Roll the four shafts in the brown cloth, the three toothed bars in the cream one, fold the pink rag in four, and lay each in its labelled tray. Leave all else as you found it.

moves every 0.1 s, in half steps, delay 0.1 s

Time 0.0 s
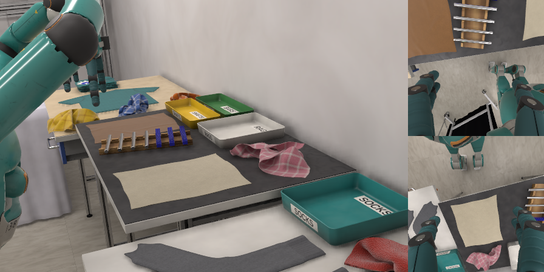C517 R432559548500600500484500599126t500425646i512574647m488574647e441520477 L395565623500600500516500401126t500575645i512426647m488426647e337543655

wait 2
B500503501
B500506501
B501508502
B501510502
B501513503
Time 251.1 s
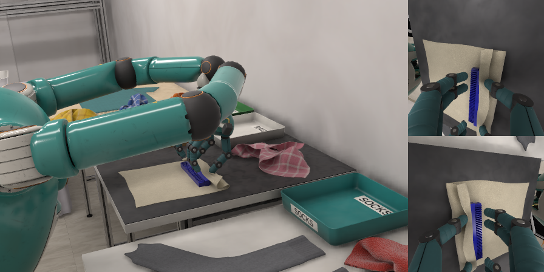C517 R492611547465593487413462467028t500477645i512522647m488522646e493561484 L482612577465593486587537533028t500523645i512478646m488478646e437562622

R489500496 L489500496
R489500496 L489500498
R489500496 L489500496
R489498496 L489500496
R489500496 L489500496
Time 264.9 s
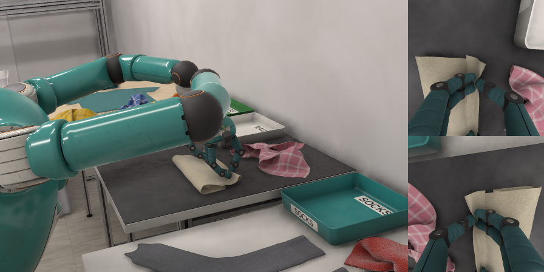C517 R507616548516599506407517466003t500489644i512509645m488509646e494558471 L493617586516598506592483534005t500511644i512489645m488489645e428559633

Rt500486501 Lt500513501i500487501m500487501
Rt500495500i500507500m500507500
Ri500502500 Li500498500m500497500
hold
Rm500501500 Lm500498500
Lm500498500
R500498500502500498500 L500498500502500498500
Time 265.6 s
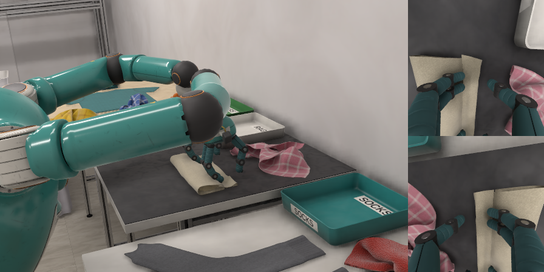C517 R507616549516599506407517466039t500471645i512528647m488527647e494558471 L493617586516598506592483534040t500529645i512472647m488472647e428559633

R500496500503500493500m500501500 L500496500503500493500
R500494500503500493500 L498494500503500493500
R500492500503500493500 L498494500503500493500m500501500
R498492500502500491500 L500492500502500491500
R498492500502500491500 L500492500502500491500
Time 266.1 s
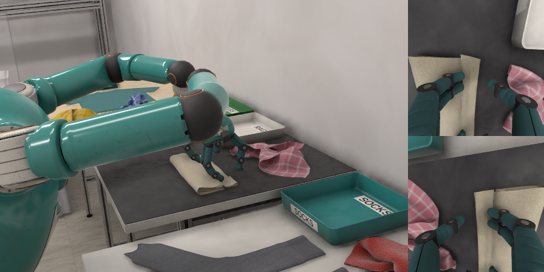C517 R507615549521598508408522467040t500471645i512528647m488528647e494557470 L493616586521598508592478533040t500529645i512472647m488471647e428559633

R498490500504500491500 L498492498502500491500
R498490498504500491500 L497490496504500489500
R495488497504500489500 L495490497504500489500
R495488497504500489500 L495490497504500491500
L498494498501500494500
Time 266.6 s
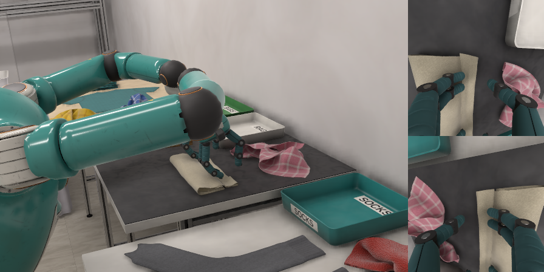C517 R507612548529595511411531467040t500471645i512528647m488528647e494556468 L493613585530595511589468532040t500529645i512472647m488472646e426557635

hold
L500500500500500500500
hold
L500502500
R500504500 L500506502
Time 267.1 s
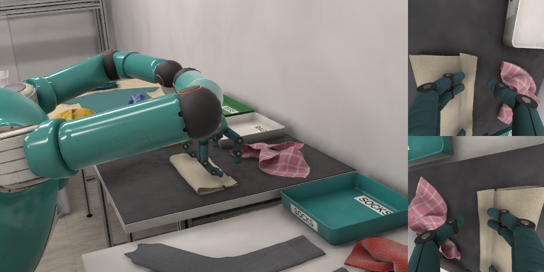C517 R506611548532594512412534468040t500471645i512528647m488528647e493555468 L493612585532594512588466532040t500529645i512472647m488472646e425557635

R500510502e500500500 L500510502
R502512502e500498500 L502510502
R505508503 L507510503500498502500
R507508503 L509508502
R509508504 L509508502
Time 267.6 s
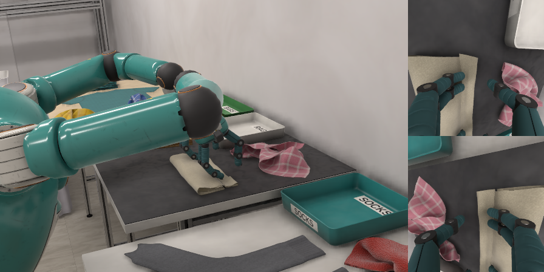C517 R507613549532594512412534468040t500471645i512528647m488528647e493555468 L493614586532594512588466533040t500529645i512472647m488472646e426558635

R509504504 L511502504
R509502504500498498500 L511502506502500498500
R511502504 L511502504
R511502504502500498500 L511502504
R511502504 L511502504500500498500
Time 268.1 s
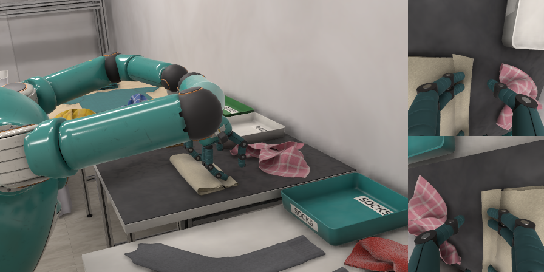C517 R510614550532594512412535467040t500471645i512528647m488528647e494556469 L496615587532594513588466533040t500529645i512472647m488472646e427559634

R511500504 L509500504
R511500504502500498500 L509500504502500498500
R511500504501500496500 L511500504501500496500
R511500504 L511500504
R509500504502500498500 L511500504502500498500
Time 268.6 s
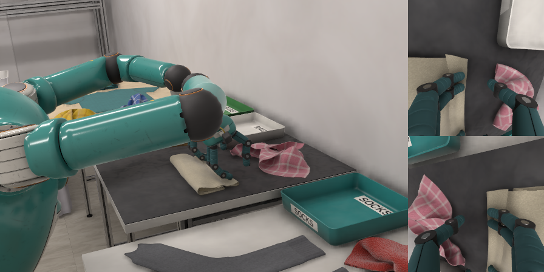C517 R513615551535593513413537468040t500471645i512528647m488528647e494557470 L499616588534593513587463533040t500529645i512472647m488472646e427559634

R509500504502500498500 L511500504502502498500
R511500504501500496500 L511500504502500498500
R511500504 L509500504501500496500
R509500504502500498500 L511500504
R511500504502500498500 L511500504502500498500
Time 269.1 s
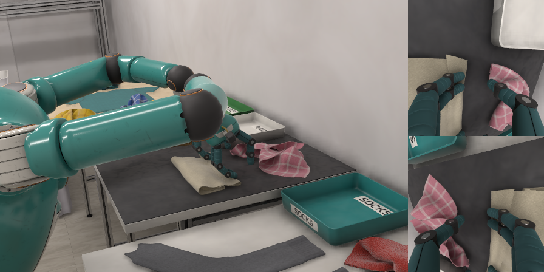C517 R515614552537592513414539468040t500471645i512528647m488528647e494557470 L502616589537592514586461532040t500529645i512472647m488472646e427559634

R511498504 L511500504502500498500
R511500504500500498500 L511498504
R509500506502500498500 L509498504500500498500
R511500506502500498500 L509500504
R511498504 L511500504502500498500
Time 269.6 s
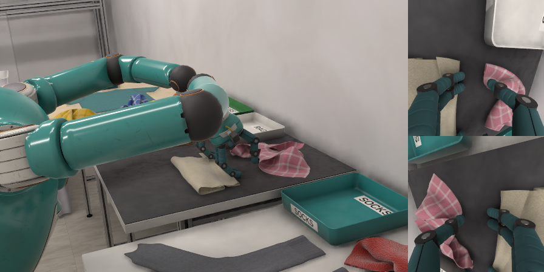C517 R518614553539591514415541468040t500471645i512528647m488528647e494557471 L505615590538591515586459531040t500529645i512472647m488472646e428560633

R511498504500500498500 L511500504502500498500
R509500504502500498500 L511498504
R511500504502500498500 L511500506500500498500
R511500504 L511500504502500498500
R509500502500500498500 L509500502502500498500
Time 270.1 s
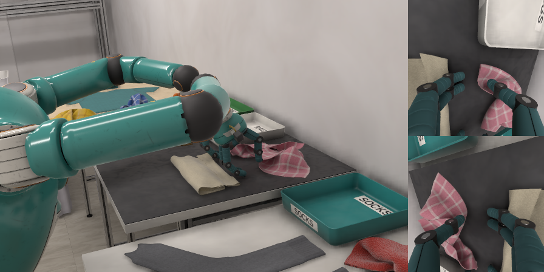C517 R521614554540590515415543469040t500471645i512528647m488528647e494558472 L508615591540590515585457531040t500529645i512472647m488472646e429560632

hold
hold
R498498500 L498498498
R494488499 L493488497498500500500
R487476499500500502500 L489476494498500502500
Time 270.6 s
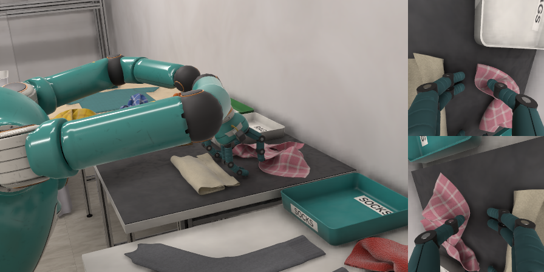C517 R522614554541590515416544469040t500471645i512528647m488528647e494558472 L509615592541590516585456531040t500529645i512472647m488472646e429560632

R476470495499500504500 L481472488497500505500
R466474493497502507500 L472474481497500507500e496478501
R460478492497502507500e498490500 L463476477497500507500e494478501
R453482489497500507500e496478493 L458480476497500507500e492482500
R450486488498500509500e496482493 L456486475498500509500
